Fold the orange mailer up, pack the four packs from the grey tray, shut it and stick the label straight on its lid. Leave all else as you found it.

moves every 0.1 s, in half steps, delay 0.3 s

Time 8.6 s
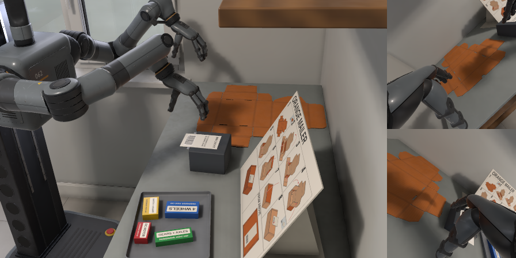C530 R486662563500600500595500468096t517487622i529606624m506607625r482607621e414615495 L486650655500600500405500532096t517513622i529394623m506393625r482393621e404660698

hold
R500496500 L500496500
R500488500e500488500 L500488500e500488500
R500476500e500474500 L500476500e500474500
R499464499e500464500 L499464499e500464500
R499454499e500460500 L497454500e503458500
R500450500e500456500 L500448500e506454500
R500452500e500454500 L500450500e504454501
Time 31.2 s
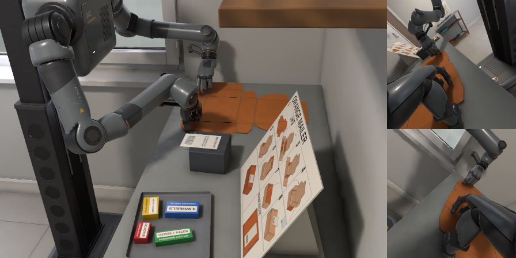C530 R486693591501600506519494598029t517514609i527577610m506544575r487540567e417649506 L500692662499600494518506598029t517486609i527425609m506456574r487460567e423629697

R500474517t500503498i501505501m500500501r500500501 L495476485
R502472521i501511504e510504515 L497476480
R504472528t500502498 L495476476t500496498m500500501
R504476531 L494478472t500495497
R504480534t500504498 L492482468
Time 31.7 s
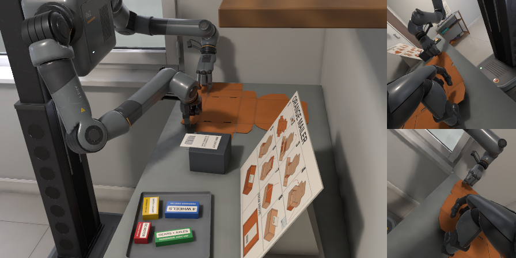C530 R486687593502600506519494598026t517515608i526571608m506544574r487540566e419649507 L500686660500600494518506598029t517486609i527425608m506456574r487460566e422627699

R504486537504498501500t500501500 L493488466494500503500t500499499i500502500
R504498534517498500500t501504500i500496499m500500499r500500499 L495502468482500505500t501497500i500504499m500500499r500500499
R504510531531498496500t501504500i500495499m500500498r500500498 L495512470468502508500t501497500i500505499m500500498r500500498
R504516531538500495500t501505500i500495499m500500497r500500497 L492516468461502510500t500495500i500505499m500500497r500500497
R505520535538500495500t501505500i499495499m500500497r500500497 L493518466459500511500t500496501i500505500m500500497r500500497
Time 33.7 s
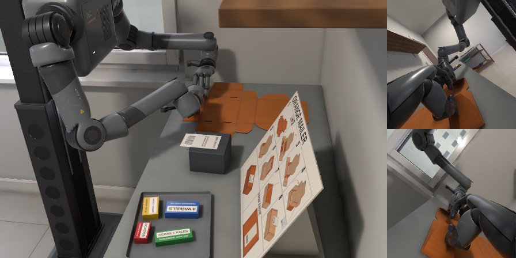C530 R490684615510584553515446583006t518530606i525561607m506544572r487541563e415653515 L496683638491584447516554583004t518469606i525439607m506456572r487459563e422638689

R502492460468500505500t500497500i500502500 L515494536531500493500t500503500i500497500
R537492464473500505500t500492501i501507500 L549494521527500495500t500508500i501492500
R575490467479500505500t500494500i501506500 L582490503523500497500t500507500
R592496461485500505500 L601496504516500498500
R592504449486500503500 L604504516513500498500i500498500
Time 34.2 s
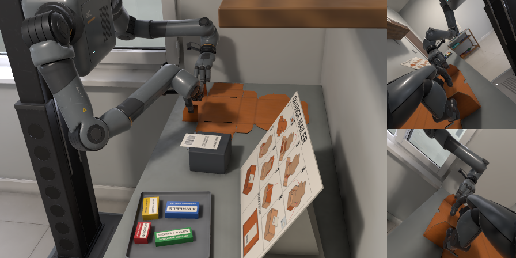C530 R492679604505597525518474595019t517522608i526571609m506544575r487540566e422650512 L501679647496597475518525595019t517478608i526429609m506456575r487460566e425631695

R583512441487500502500 L598512524514500497500
R576516437487500502500 L593518527513500495500
R576526440490500502500 L591526523510500495500
R576534448492500500500 L590532519508500497500
R564534461494500500500 L574534515507500498500
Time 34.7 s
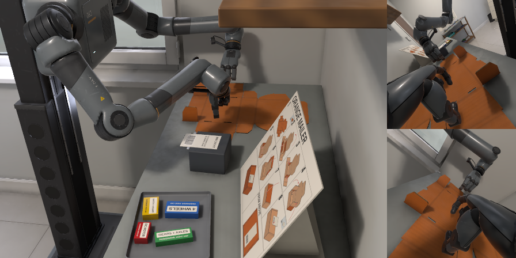C530 R515681590502599512518488598027t517517608i527576609m506544575r487540566e439641512 L528681652497599488518512598027t517484608i527424609m506456575r487460566e450628688

R545530473 L553534508506500497500
R522530485499500499500 L524532504
R504528496 L506530500
R497528500 L499530501
R499526501 L499526501
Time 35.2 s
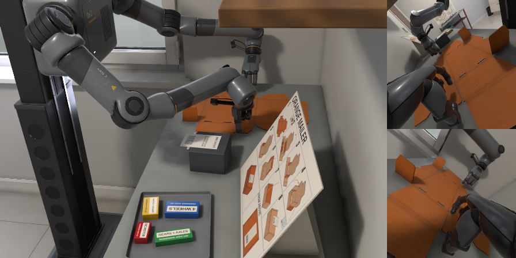C530 R530690580501600508518492598027t517517608i527576609m506544575r487540566e449634516 L545689656499600493518508598027t517484608i527424609m506456575r487460566e469623675

R500518500 L500518497
hold
R500510500499500501500
hold
Rt500499501 Li500499501
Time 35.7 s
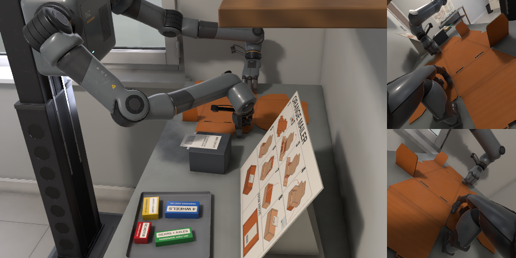C530 R530694580502600507518492598026t517517607i527576609m506544575r487540566e449635517 L545693656500600493518507598026t517484607i527425608m506456575r487460566e471623672

R503506508 L501506493
R508504518500502500500 L504502487
R508504521 L504502484i500498501
R503504517 L500502486
R502504513 L497502489t499499500
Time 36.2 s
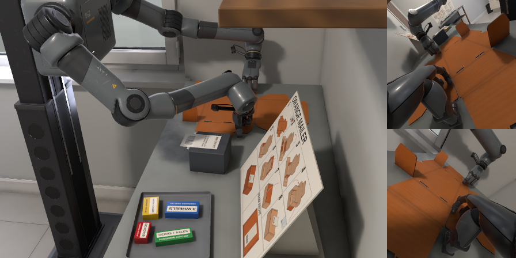C530 R531694582501600507519493598027t517516607i527576609m506544575r487540566e449634519 L545693655500600493518507598026t517484608i527425609m506456575r487460566e471623672

R500504511 L498504490499502501500
R500500511t499502500 L500500494t500497499i500501500
R499496510t499503500 L500494494t500496499
R499490510t499504499 L498488493
R499482510 L497484492t500495498
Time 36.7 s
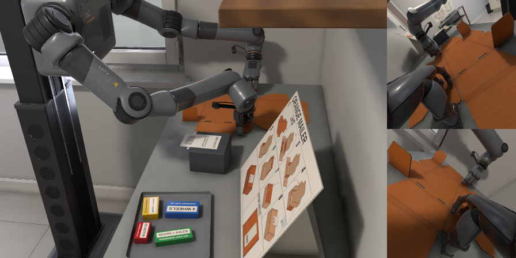C530 R531694583502600506519494598030t518514609i527576609m506544575r487540566e450634520 L545693654499600494518506598029t517486609i527423609m506456575r487460566e470624672

R500476511t500505498e508488491 L497480489
R500474514t500506498e512486490 L498476484
R500474517t500507497e510490495 L498476479t500494497
R502472521 L497476477
R502472527t500507497 L495476473t500493497
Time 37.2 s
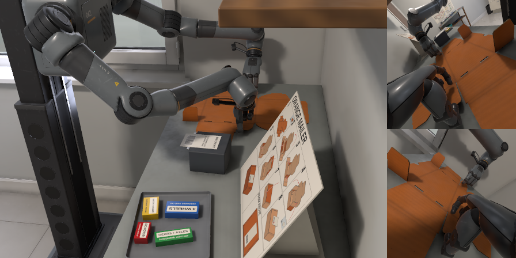C530 R531690584502600506519494598030t517513609i527576609m506544575r487540566e451632517 L545688654499600494518506598029t517486609i527424609m506456575r487460566e469624674

R504474534t500507497 L495480468
R505480538t500507497 L495486465
R505488538503498500500t500502499i500497500 L495494465496500502500t500499500i500502500
R504502534515498490500t501503500i500496499e496504493 L493506469482500496500t500498501i500504499m500500499
R502512532528498479500t501502501i500494498m500500498r500500498e480518478 L492514473464502491500t500497501i499506498m500500497r500499498
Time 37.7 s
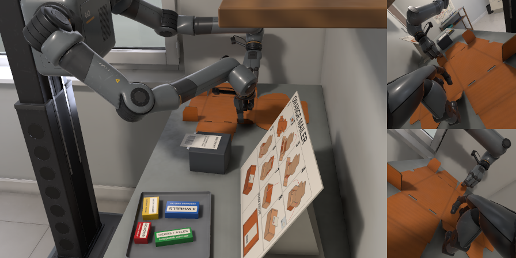C530 R532681589502600506519493598025t517518606i527576609m506544575r487540566e454630519 L544680648500600494519506598024t517481606i527424609m506456575r487460566e466624677

R502518530532498478500t501503501m500500497r500500497 L491516472457504493500t500496501i500506498r500500497
R508500529535496478500i500497500 L496504469457504493500m500500497r500500497
R502492530536494479500t500504500i500497500m500500498r500501498 L492494468460504493500t500496500i500503500r500500498
R499498530535494478500t500504500i500497500m500500498 L488498466460506493500t500496500i500503500m500500498
R501506531531494479500t500503500i500498500 L489506468464506494500t500497500i500501501m500500499
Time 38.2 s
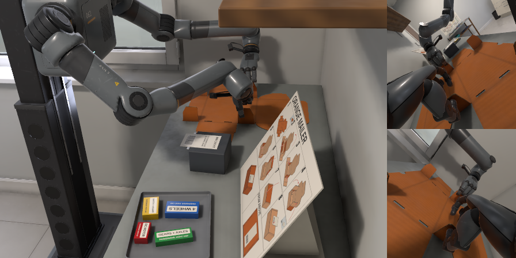C530 R534681598517594528514469594019t518522607i526570607m506544572r487540564e449634517 L543680640506594467521531593017t518478607i526431607m506456572r487460564e462629676

R505514530525496485500t500503500i500498500 L494514472472506495500t500498500i500501500
R505520527518496490500i500498500m500500501 L496522475479504496500t500497500i500502500
R503524523513496493500t500503500i500497500m500500501 L495524476487504499500t500497499i500503499
R503524517t500504499i500497499 L495522482t500496499i500504499
R502520513t500504499i499496499 L497520486499500499500t500496499i499504499
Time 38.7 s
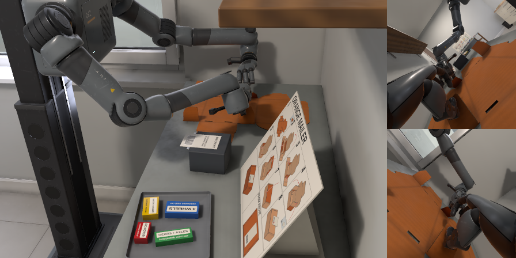C530 R535683607529580552503445584013t518526607i526567608m506544570r487541563e446639524 L541682631509580441528555578012t518473607i526433608m506456570r487459563e464632670

R500512508t501505499i500496499m500500499 L496514493t500496499i499504499r500500499
R501502501r500500499 L499502499503500500500t501496499
R498484490493502504500t500501500i500500501m500500501r500500501 L502484510509498503500t500499500i500500501m500500501r500500501
R497468480485504510500t499496501i500504502m500500503r500499502 L506468520516496504500t500504502i500496502m500500503r500500503
R494466472475506515500t499490503i501509502m500500504r500499504 L506464528528494505500t499510502i501491502m500500504r500500504
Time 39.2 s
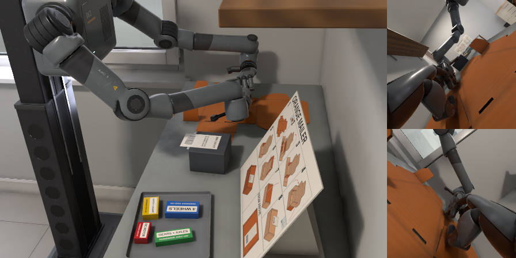C530 R536687610530578554501443582004t518532606i525561607m506544570r487541563e447638529 L540686628509579439529557577003t518468605i525439606m506456570r487459562e465632667

R495472465468508519500t499494502i500504502m500500503e520472447 L507472534538494506500t499506502i500496502m500500504r500500503e486484541
R495484462467506521500t500492501i501507501e527466454 L508484538538494506500t500508502i501493501
R489492462469504521500t500497500i500502500 L505492538534494508500t500503500i500497500
R456492477478502523500t500492501i501508500 L473492529531496513500t500508501i501492500
R423486491484502526500t500494500 L438488513532498516500t500506500
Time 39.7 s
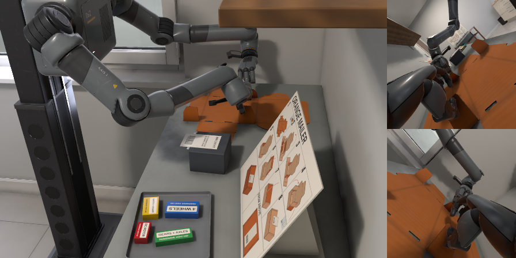C530 R534680601520592532512465593015t517524608i526568609m506544574r487540566e450633517 L542679636507593463523535591014t517475608i526432609m506456575r487460566e462630676

R414490477488502519500 L437500479530500509500t500505500
R427498453489500509500 L459520447527500501500i500498500
R439510428489500506500 L475540430524500498500
R448518412487500505500 L485552431521500498500
R459528412489498503500 L491550448517500497500
